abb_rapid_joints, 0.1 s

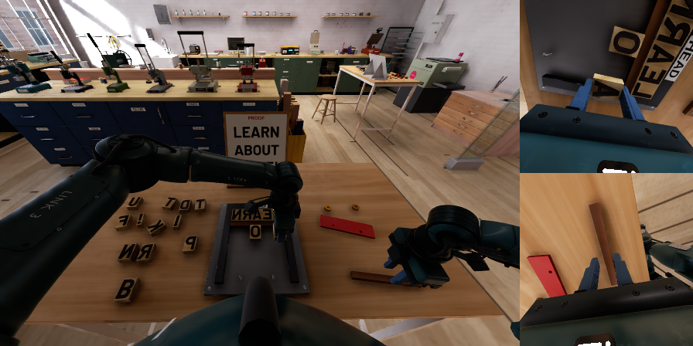R joints 57 87 -82 132 -108 73 -36, 289 -342 53, 0 0 -100, -99 12 0, 27. L joints 87 3 -104 88 -93 75 -4, 404 -60 66, 0 0 -100, 100 1 0, 48. Torso joints 477. Base. Head 0 40. Camera 114 0 534, 77 0 -64, 0 -100 0
T_ROB_R: MoveAbsJ [57.0,87.1,-81.6,131.8,-108.3,73.0,-35.9], vmax, fine, tool0;
T_ROB_R: g_MoveTo 26.8;
T_ROB_L: MoveAbsJ [86.9,3.4,-104.2,88.0,-92.8,75.4,-3.9], vmax, fine, tool0;
T_ROB_L: g_MoveTo 48.2;
Set_torso [476.5];
Set_base [0.0,0.0,0.0];
Set_head [0.0,40.1];

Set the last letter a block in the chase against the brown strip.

T_ROB_L: MoveAbsJ [86.5,3.3,-104.4,87.6,-93.1,75.1,-4.2], vmax, fine, tool0;
T_ROB_L: g_MoveTo 42.3;
Set_base [-0.2,0.2,0.0];
